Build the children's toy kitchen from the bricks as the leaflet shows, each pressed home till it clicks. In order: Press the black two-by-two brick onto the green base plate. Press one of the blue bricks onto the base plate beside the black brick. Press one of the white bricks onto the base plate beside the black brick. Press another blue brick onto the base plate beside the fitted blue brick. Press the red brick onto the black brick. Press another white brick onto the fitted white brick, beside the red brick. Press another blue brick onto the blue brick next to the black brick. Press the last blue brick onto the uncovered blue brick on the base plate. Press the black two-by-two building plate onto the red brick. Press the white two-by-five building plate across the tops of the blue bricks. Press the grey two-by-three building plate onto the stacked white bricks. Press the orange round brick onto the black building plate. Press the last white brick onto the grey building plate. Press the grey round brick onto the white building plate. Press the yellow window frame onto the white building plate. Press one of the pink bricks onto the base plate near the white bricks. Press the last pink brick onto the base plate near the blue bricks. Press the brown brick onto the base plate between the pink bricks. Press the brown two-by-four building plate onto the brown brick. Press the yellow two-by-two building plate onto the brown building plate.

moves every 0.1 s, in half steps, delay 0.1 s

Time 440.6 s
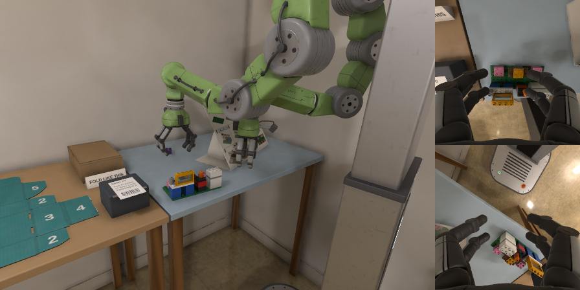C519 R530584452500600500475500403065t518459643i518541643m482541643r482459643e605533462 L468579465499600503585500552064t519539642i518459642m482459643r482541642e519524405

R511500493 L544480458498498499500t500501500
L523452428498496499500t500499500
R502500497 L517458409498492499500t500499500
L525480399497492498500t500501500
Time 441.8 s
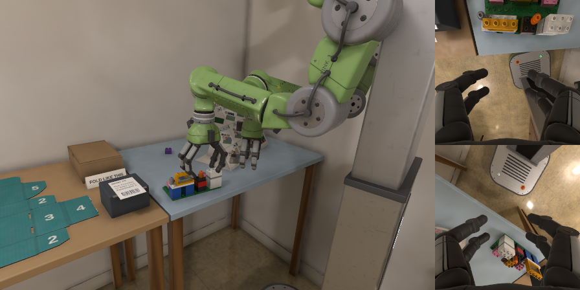C519 R531584451500600500475500403066t518459642i518541643m482541643r482459643e606533462 L493582424500600500585500553066t519541643i518459642m482459643r482541642e550523374

L508508493
L504502498
hold
hold
hold
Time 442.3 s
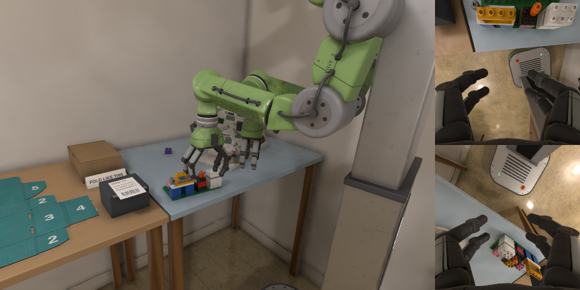C519 R531584451500600500475500403066t518459642i518541643m482541643r482459643e606533462 L495584423500600500585500553066t519541643i518459642m482459643r482541642e552523372

L501500498
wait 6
L501500503
hold
hold
hold
hold
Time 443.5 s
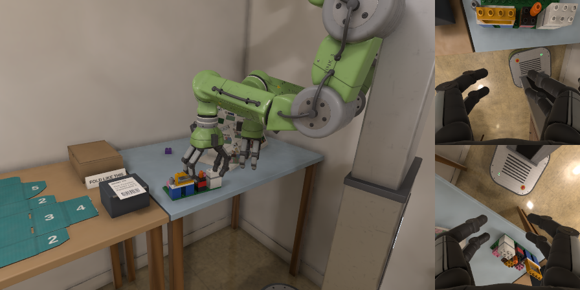C519 R531584451500600500475500403066t518459642i518541643m482541643r482459643e606533462 L495584423500600500585500553066t519541643i518459642m482459643r482541642e552523372

hold
hold
hold
hold
